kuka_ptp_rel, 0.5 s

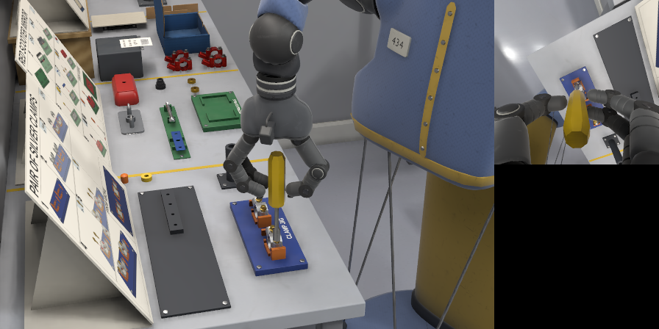R joints 137 5 -122 116 -46 31 -107, 593 110 137, 0 0 -100, 59 -80 -1, 30, tips 0 -27 159, 15 26 160, -15 26 160. Torso joints 516. Base. Camera 1287 977 813, -52 -70 -49, -80 60 -2

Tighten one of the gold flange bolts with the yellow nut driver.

PTP_REL {A1 3.66, A2 -2.19, A3 -4.41, A4 0.46, A5 6.52, A6 1.17, A7 -42.57}
GRIP(17.0)
SET_thumb({thumb_x 0.0, thumb_y 6.2, thumb_z 0.0})
SET_index({index_x 0.0, index_y -7.0, index_z 0.0})
SET_middle({middle_x 0.0, middle_y -7.3, middle_z 0.8})
